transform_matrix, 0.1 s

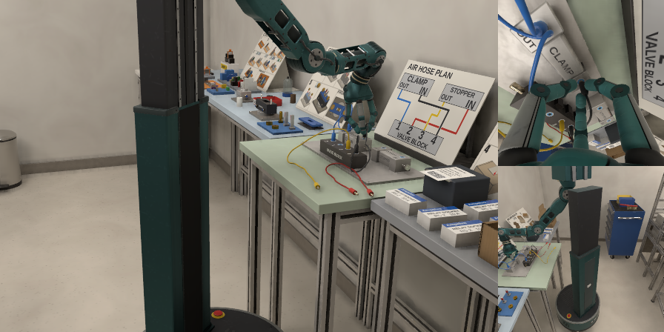R 334 427 79, 23 -7 -97, 94 -23 24, 16, tips 0 -16 152, 14 8 152, -15 9 153. Base. Camera 760 -1366 535, -40 86 -31, 90 43 1
matrix: 0.242 0.942 0.231 0.334 0.970 -0.231 -0.070 0.427 -0.013 0.241 -0.970 0.079; gripper: 0.016; thumb: 0.000 -0.016 0.152; index: 0.014 0.008 0.152; middle: -0.015 0.009 0.153
base: 0.000 0.000 0.000

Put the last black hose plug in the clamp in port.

matrix: 0.240 0.968 0.067 0.339 0.971 -0.239 -0.022 0.426 -0.006 0.070 -0.998 0.087; gripper: 0.017; index: 0.013 0.008 0.152; middle: -0.015 0.008 0.153
